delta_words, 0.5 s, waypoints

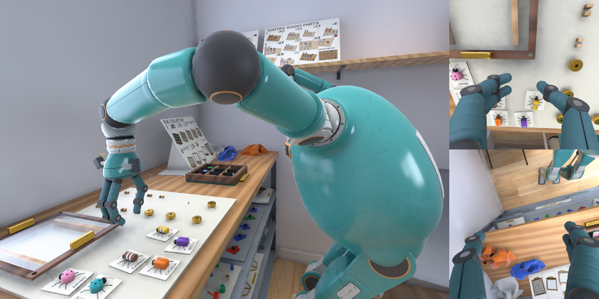R 323 54 1183, 0 100 0, -52 0 -86, 126, tips 0 -75 146, 12 74 147, -12 74 147. L -237 231 491, -2 100 -2, 38 3 93, 41, tips 0 30 145, 12 -28 147, -12 -29 146. Base. Camera 299, -1 17 98, 100 3 0

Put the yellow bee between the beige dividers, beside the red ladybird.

R right 0 L right 34 up 38 away 2 cw 1 open 1t500500500i500500500m500500501 B500500500
